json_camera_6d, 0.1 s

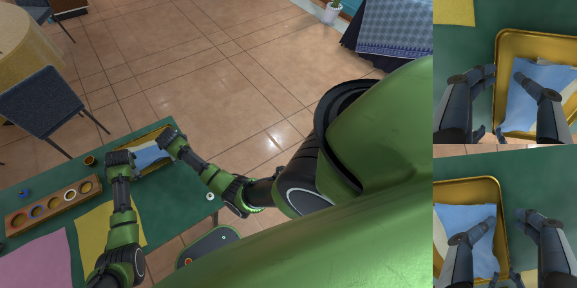R -206 61 955, 5 57 82, 50 69 -52, 28, tips 0 -23 145, 12 22 146, -12 22 146. L -380 131 919, 4 55 84, -52 -70 48, 29, tips 0 24 146, 12 -23 147, -12 -23 147. Base. Head -32 60. Camera 902, 0 -50 -87
{"right": {"position": [-0.206, 0.061, 0.955], "rotation": [0.864, -0.438, 0.250, 0.501, 0.694, -0.516], "gripper": 0.028, "thumb": [0.000, -0.023, 0.145], "index": [0.012, 0.022, 0.146], "middle": [-0.012, 0.022, 0.146]}, "left": {"position": [-0.380, 0.131, 0.919], "rotation": [-0.850, 0.456, -0.263, -0.525, -0.701, 0.483], "gripper": 0.029, "thumb": [0.000, 0.024, 0.146], "index": [0.012, -0.023, 0.147], "middle": [-0.012, -0.023, 0.147]}, "base": [0.000, 0.000, 0.000], "head": [-0.559, 1.047]}

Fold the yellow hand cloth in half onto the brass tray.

{"right": {"position": [-0.206, 0.061, 0.955], "rotation": [0.864, -0.438, 0.250, 0.501, 0.694, -0.516], "gripper": 0.028, "thumb": [0.000, -0.023, 0.145], "index": [0.012, 0.022, 0.146], "middle": [-0.012, 0.022, 0.146]}, "left": {"position": [-0.383, 0.126, 0.922], "rotation": [-0.850, 0.456, -0.263, -0.525, -0.701, 0.483], "gripper": 0.029, "thumb": [0.000, 0.024, 0.146], "index": [0.012, -0.024, 0.147], "middle": [-0.012, -0.024, 0.147]}, "base": [0.000, 0.000, 0.000], "head": [-0.557, 1.047]}
